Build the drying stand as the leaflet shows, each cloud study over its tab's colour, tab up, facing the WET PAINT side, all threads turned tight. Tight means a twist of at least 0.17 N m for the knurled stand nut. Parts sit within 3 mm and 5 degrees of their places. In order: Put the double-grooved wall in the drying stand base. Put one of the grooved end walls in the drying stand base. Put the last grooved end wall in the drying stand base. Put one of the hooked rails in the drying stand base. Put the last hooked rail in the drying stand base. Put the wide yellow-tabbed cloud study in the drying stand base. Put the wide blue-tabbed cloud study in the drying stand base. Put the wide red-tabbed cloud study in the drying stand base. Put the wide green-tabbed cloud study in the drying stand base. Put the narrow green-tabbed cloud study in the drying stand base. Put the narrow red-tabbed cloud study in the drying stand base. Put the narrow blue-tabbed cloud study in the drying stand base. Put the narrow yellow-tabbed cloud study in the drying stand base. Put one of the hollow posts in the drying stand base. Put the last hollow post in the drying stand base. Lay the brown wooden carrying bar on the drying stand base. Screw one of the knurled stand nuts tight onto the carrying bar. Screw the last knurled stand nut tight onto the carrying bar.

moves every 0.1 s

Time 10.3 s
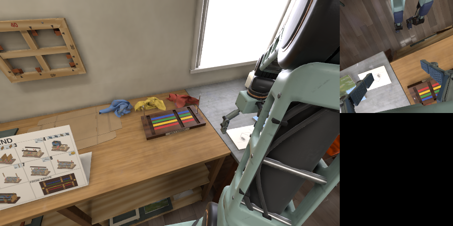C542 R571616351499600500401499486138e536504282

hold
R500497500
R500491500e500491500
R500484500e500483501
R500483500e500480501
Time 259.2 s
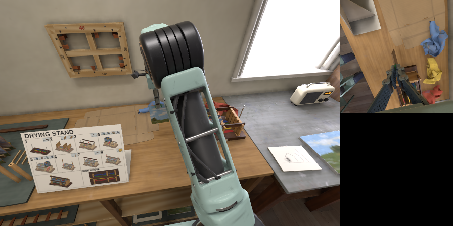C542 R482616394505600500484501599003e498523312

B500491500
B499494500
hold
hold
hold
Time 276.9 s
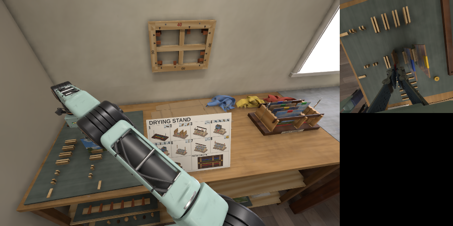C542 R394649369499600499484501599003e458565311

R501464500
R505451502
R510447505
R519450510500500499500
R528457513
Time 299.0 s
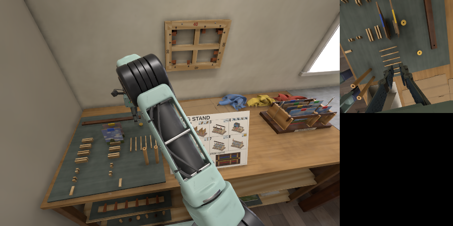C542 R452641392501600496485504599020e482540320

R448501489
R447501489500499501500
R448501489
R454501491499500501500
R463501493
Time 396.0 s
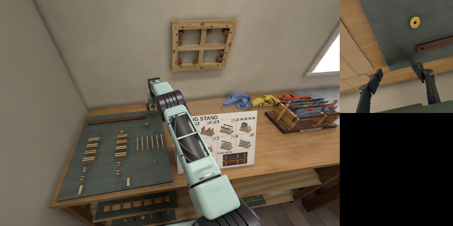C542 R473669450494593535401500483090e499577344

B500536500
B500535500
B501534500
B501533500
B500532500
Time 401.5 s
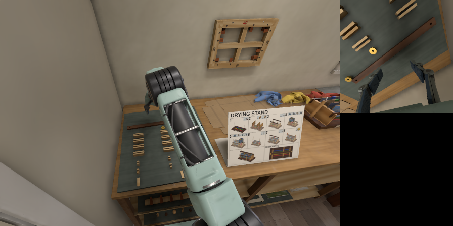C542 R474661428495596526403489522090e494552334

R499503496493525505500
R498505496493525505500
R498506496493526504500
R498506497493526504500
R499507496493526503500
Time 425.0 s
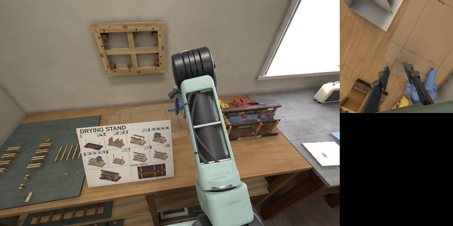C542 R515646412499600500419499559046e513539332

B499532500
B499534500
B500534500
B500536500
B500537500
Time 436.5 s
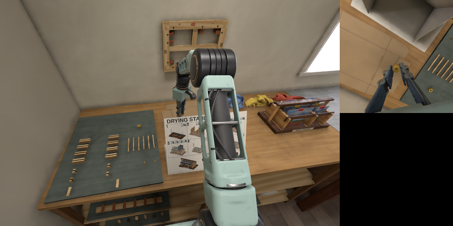C542 R514646412499600500441500419022e521538333

B500464500
B500463500
B500462499
B500461499
B500460499
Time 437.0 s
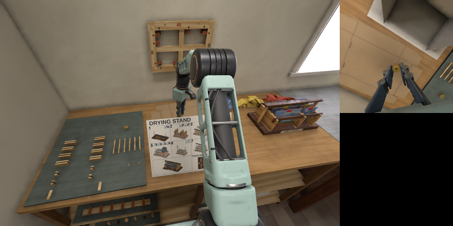C542 R514646412499600500441500419022e521538333

B500460500
B500460500
B500460499
B500460499
B500462499
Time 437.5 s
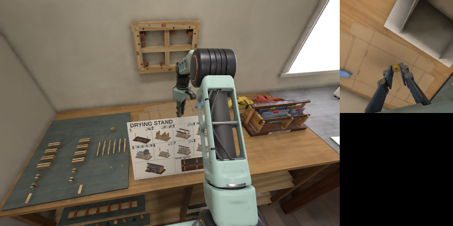C542 R514646412499600500441500419022e521539333

B500463500
B500464500
B500465500
B500466499
B500468499
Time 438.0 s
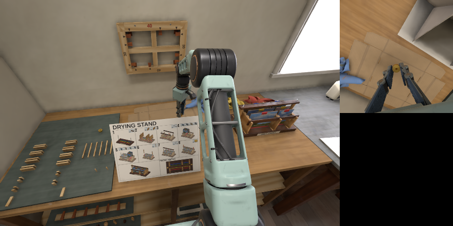C542 R514646412499600500441500419022e521539333

B500470499
B500472500
B500474500
B500477500
B500480500
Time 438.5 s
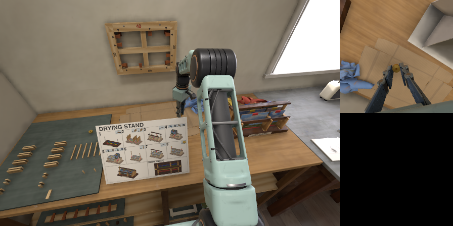C542 R514646412499600500441500419022e522539333

B500482500
B500484499
B500487499
B500491500
B500494500
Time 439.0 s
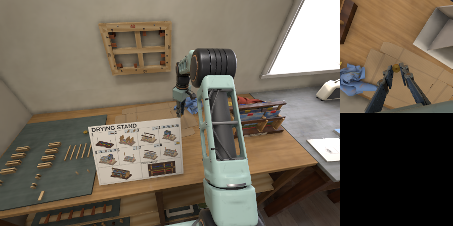C542 R514646412499600500441499419022e523539333

B500496500
hold
hold
hold
hold
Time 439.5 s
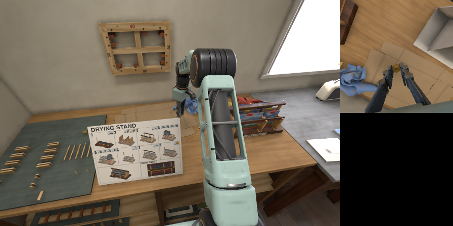C542 R514646412499600500441500419022e523538333

hold
R505485500500499500500
R511470501500496500500
R524465502500492500500
R536471503500489500500
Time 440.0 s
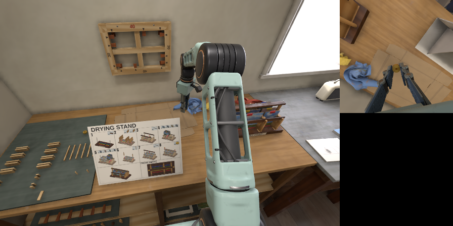C542 R521635413500600500448500415022e526535330

R544479504499487500500
R547486504499486500500
R549492504500485500500
R550495504500485500500
R551497504500485500500
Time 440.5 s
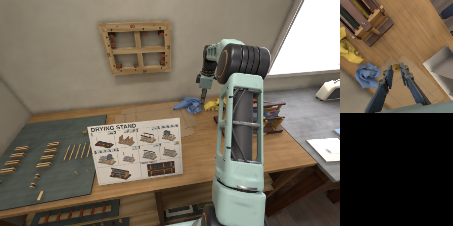C542 R544629415499600500470499405022e539536330

R550499504500484500500
R549500504500484499500
R550500504500485499500
R550501504500485500500
R549501504500485500500
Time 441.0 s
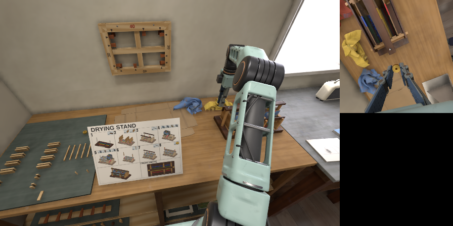C542 R574628417499600499502499400022e553544333

R544500503501486499500
R534500502501489499500
R520499501500494499500
hold
R500500501500500500500
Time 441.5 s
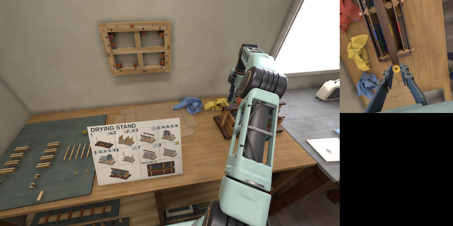C542 R586629418500600500515500401022e560552334

R499500500
hold
R498504500
R497509501
R498511501
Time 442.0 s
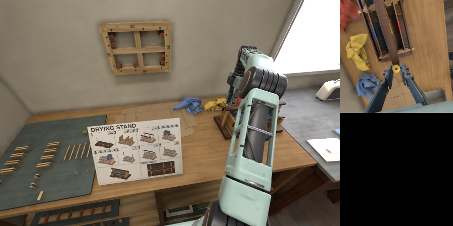C542 R586631418499600500515500401022e560552335

R500509501
R500504500
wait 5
R499500500
hold
hold
R499503500
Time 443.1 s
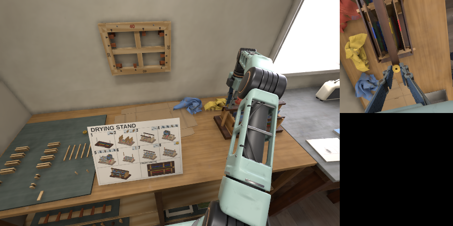C542 R586633418499600500515500401022e560553335

R499507500
hold
R499503500500504500500
R499502500500523500500
R499502500500544500500
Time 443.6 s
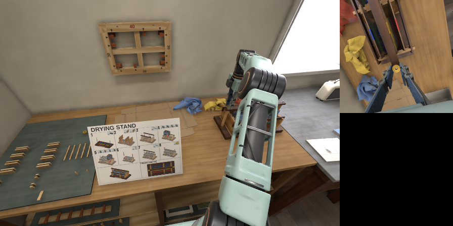C542 R586634418500600500501500400022e559553335

R498502500500554500500
R498502500500557500500
R498502500500556500500
R498502499500556500500
R498502499500557500500
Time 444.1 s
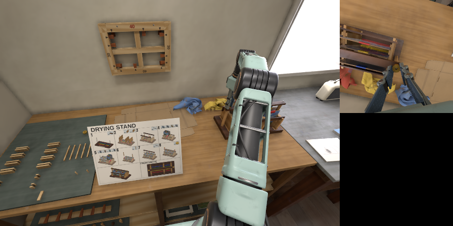C542 R586634418500600500415500447022e556553336

R498502499500557500500
R498502499500557500500
R498502499500556500500
R498502499500557500500
R498502499500558500500
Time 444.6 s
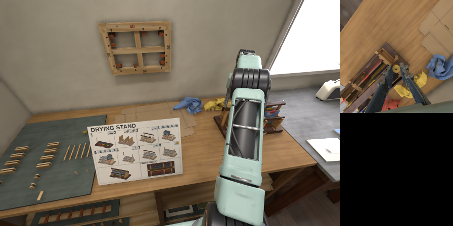C542 R586635418500600500412500547022e552553338

R498502499500557500500
R498502499500556500500
R498502499500556501500
R498502499500557501500
R497502499500557500500
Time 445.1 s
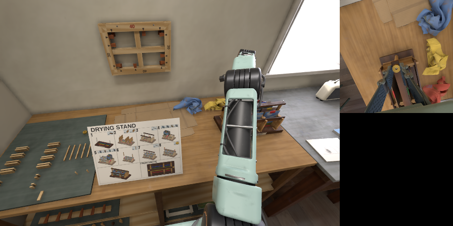C542 R586635418500600500496500600022e549554339

R497502499500557500500
R497502500500557500500
R497502500500556500500
R497502500500557500500
R497502500500557500500
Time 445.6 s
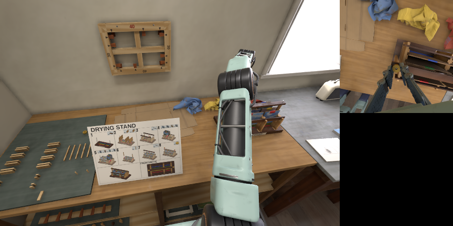C542 R586635418500600499585500553022e546556341

R497502500500556500500
R497502500501553500500
R497502500500534500500
R497502500500512500500
hold
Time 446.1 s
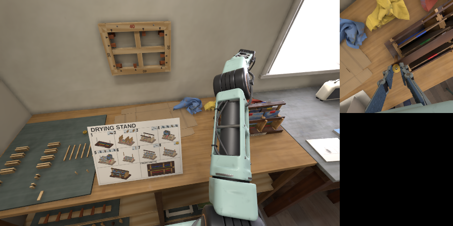C542 R586635418500600500599500485022e544556341

hold
R498502500500500501510
hold
hold
hold
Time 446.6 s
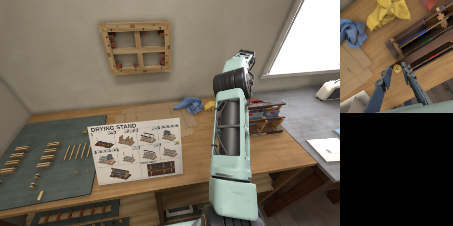C542 R585635418499600500599501485032e544556341

R500499500500496500500
R500500500500477500500
R500500500500456500500
R501500499499446500500
R501500499500444500500
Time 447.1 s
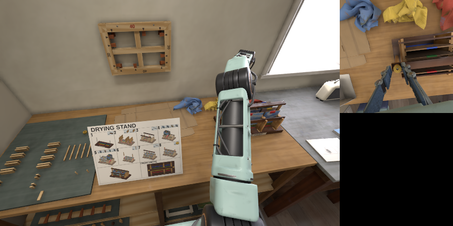C542 R585635418499600500592501539032e546556341

R500500500500445500500
R500499500500444500500
R501499501500444500500
R501500500500445500500
R500500500500445500500
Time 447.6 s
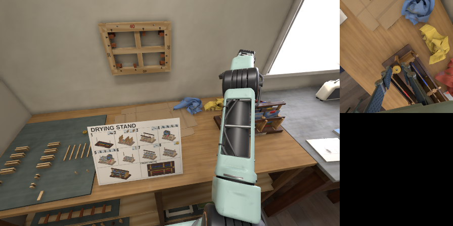C542 R585635418500600500523500597032e549554339

R500500500500444500500
R500501500499444500500
R500500499499444500500
R500500500500445501500
R500500500500444501500
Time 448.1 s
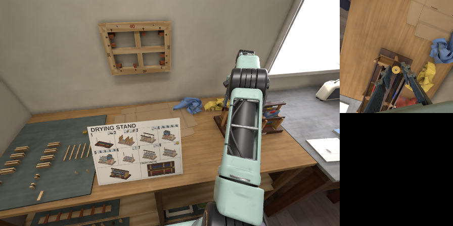C542 R585635418499600500421500562032e552553338

R501500500500443500500
R500500500500444500500
R500500500500445500500
R500500500500443500500
R500500500500444500500
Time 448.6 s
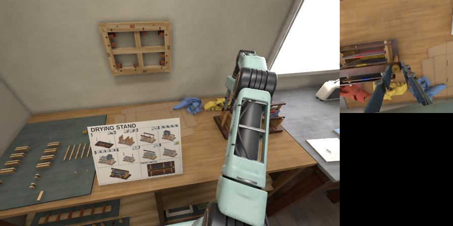C542 R585635418499600500408499462032e556553336

R500500500500444500500
R500500500500444500500
R500500500500444500500
R500500500500444500500
R500500500500444500500
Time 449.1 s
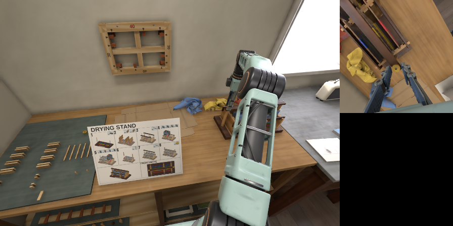C542 R585635418499600500476500403032e560553335

R500500500500444500500
R500500500500448500500
R500501500500468500500
R500500500500489500500
R500500500
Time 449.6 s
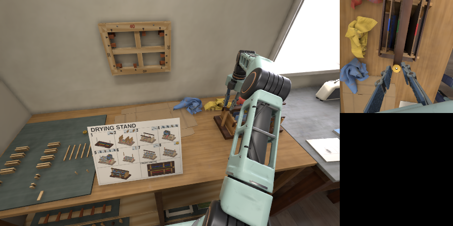C542 R585635418499600500555500416032e562553334

hold
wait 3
R501501500
hold
hold
hold
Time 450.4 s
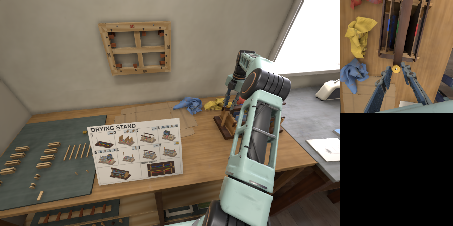C542 R586635418499600500554500416032e562554334

R500500500500500500484
hold
hold
hold
hold
hold
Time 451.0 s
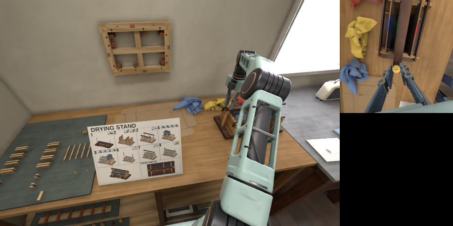C542 R586635418499600500554500416022e562554334

R499500500500503500490
R499500500500523500500
R499500500500544500500
R500500500500554500500
R500499500500555500500
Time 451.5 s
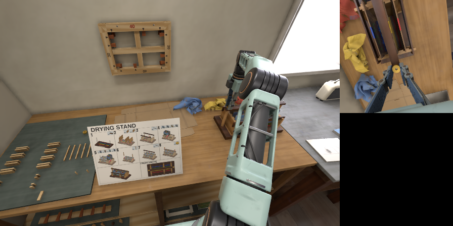C542 R586635418499600500514500401022e560553335

R500499500500556500500
R500499500500557500500
R500499499500557500500
R499499499500556500500
R499499499500555500500
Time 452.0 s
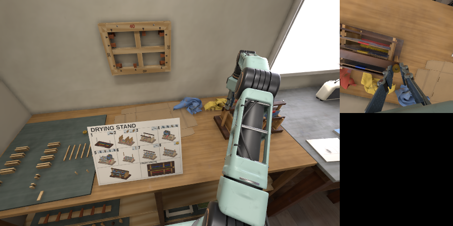C542 R586635418499600500416499446022e557553336

R499498499500557500500
R499498499500557500500
R499498499500556500500
R499498499500555500500
R499498499500556500500
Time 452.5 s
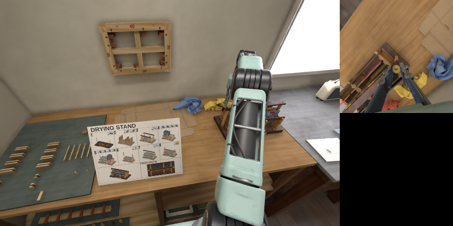C542 R586635418499600500407499537022e553553337

R499498499500556500500
R499498499500557500500
R499498499500556500500
R499497499500556499500
R499497499500556499500
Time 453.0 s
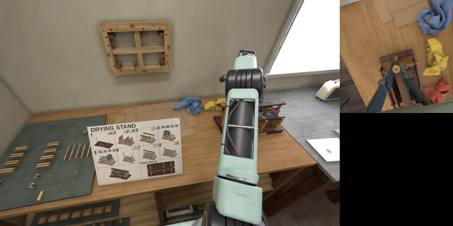C542 R586635418499600500496500600022e549554339

R499497499500556500500
R499497499500556500500e491504504
R499497500500557500500
R499497500500556500500
R499497500500556499500
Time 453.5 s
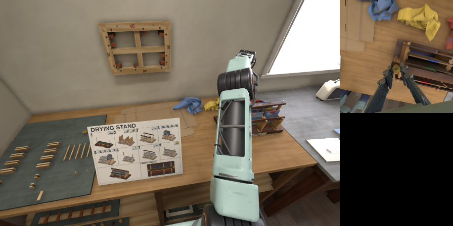C542 R586635418499600500579501562022e546556340

R499496500500556499500
R499496500500553500500
R499496500500533500500
hold
hold
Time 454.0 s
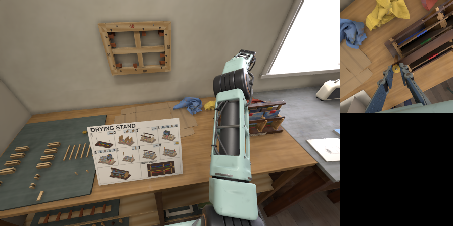C542 R586635418499600499599501485022e544557341

hold
R499496500500500500510
hold
hold
hold
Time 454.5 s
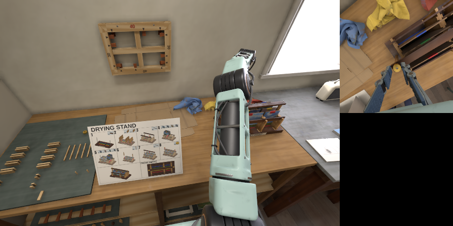C542 R586634418499600500599501484032e544557342

R501502499500487500500
R501501499500465500500
R500500499500450500500
R501500500500445500500
R500500500500444500500
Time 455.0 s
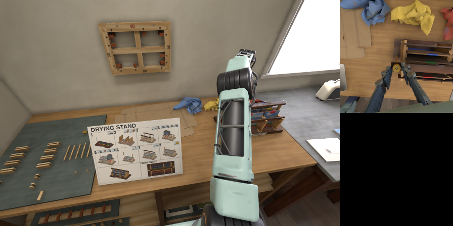C542 R586634418500600500582501557032e546556341

R500500500500444500500
R500500500500444500500
R501500500500444500500
R500500500500444500500
R500500500499444500500
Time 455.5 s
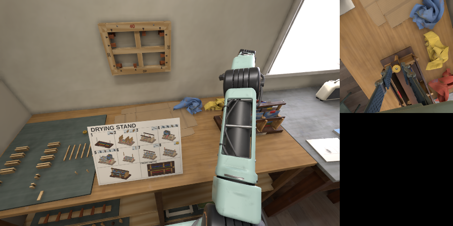C542 R586634418500600500503500600032e549554339

R500500500499444500500
R500501500500444501500
R501500500500444501500
R500500500500444500500
R500500500500444500500
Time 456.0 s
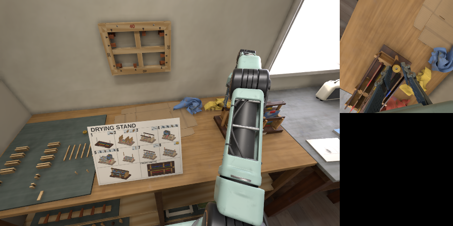C542 R586635418499600500410500543032e552553338

R500500500500443500500
R500500500500444500500
R500500499500445500500
R500500500500444500500
R501499500500443500500
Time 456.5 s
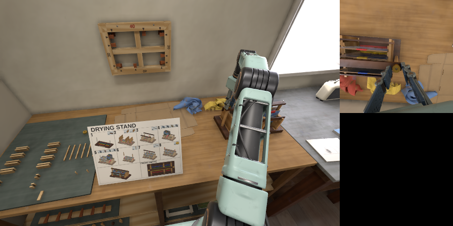C542 R586635418499600500417500444032e556553336

R500500500499444500500
R500500500500444500500
R500500500500445500500
R500500500500444500500
R500500500500444500500
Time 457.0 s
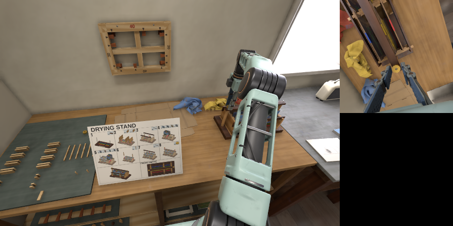C542 R586634418499600500507500400032e560553335

R499500500500444500500
R500500500500456500500
R500500500500478500500
hold
hold
R500500500500501500484
